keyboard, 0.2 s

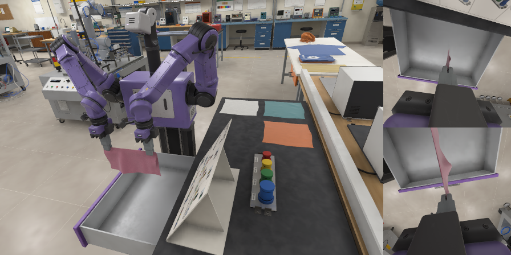R -404 530 800, 0 100 0, -27 0 -96, 2. L -209 530 746, 0 100 0, -27 0 -96, 2. Base. Camera 1502, -4 50 87, 100 7 0

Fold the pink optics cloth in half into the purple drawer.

R> x2 L> z2
